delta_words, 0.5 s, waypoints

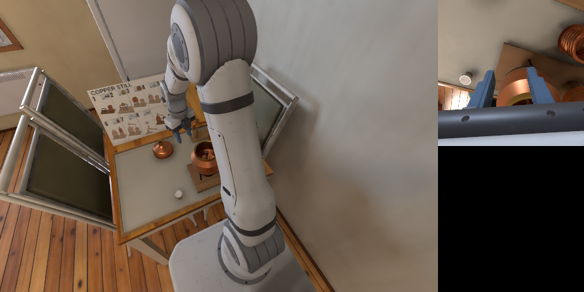R -146 555 518, 1 100 -1, 67 0 74, 44. Camera 772, 0 77 64, 100 0 0

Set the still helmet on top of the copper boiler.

R left 144 down 94 away 74 tipaway 0
